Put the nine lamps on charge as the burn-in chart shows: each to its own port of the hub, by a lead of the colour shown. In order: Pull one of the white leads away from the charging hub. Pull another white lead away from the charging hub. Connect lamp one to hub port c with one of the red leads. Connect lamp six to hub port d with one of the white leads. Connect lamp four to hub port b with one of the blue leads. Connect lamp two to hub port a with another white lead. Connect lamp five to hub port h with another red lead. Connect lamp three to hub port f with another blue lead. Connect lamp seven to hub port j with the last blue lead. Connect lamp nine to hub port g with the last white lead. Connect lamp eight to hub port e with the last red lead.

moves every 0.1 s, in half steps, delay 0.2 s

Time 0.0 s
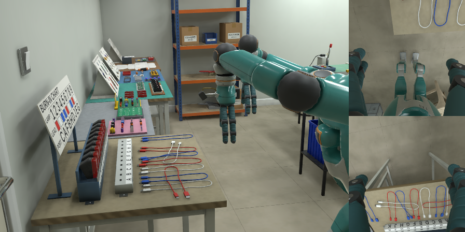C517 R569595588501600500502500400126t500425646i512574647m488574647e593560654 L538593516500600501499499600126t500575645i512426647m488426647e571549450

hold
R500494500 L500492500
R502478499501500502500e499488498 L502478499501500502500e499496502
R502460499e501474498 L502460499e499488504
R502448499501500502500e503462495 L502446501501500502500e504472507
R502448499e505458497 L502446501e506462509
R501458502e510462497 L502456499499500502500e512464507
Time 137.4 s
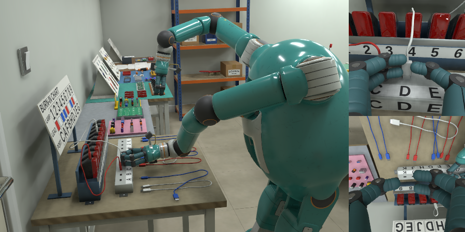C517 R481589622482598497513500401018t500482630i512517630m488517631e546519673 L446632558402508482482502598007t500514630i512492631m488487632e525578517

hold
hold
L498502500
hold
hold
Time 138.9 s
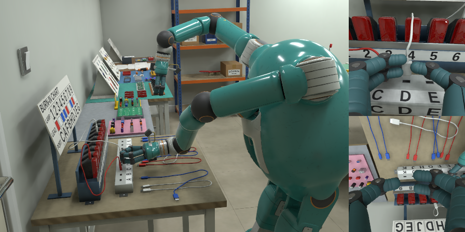C517 R481589622482598497513500401018t500482630i512517630m488517631e546519673 L446629558402508484484502599007t500514630i512492631m488487632e523574515

hold
hold
L500506500500502500500
L500512500
L500514498498502500500
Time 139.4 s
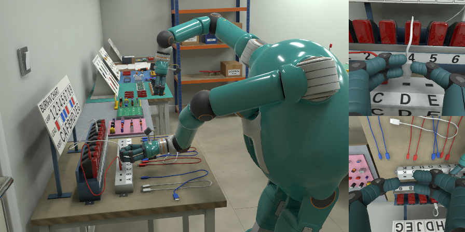C517 R481589622482598497513500401018t500482630i512517630m488517631e546519673 L446628558402508484484502599007t500514630i512492631m488487632e523573515

L500512500
L500512500
L500512500
L500510500
L500506500
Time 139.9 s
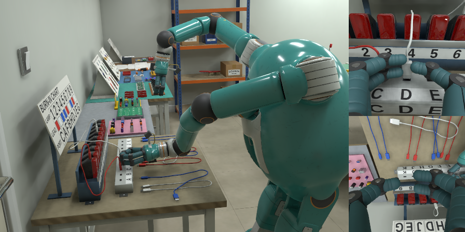C517 R481589622482598497513500401018t500482630i512517630m488517631e546519673 L446631558401508485486503599007t500514630i512492631m488487632e523575515

L500504500
hold
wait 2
L498504500500504500500
L498506500500508500500
L500508500500502502500
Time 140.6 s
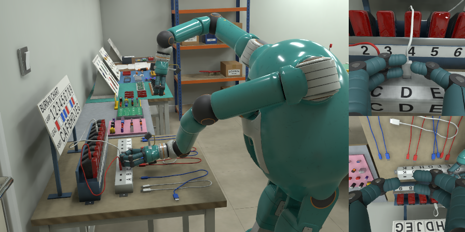C517 R481589622482598497513500401018t500482630i512517630m488517631e546519673 L446632558401508485486503599007t500514630i512492631m488487632e524577515

L500510500500494502500
L500512500500490500500
L498516500501492496500
L498516500501498494500
L500516498503506494500
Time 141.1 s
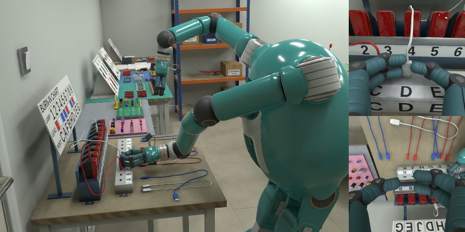C517 R481589622482598497513500401018t500482630i512517630m488517631e546519673 L446633558401507484484503599007t500514630i512492631m488487632e525578517

L498516498502510498500
L500516498500510502500
L500518500500502500500
L498516500500494498500
hold
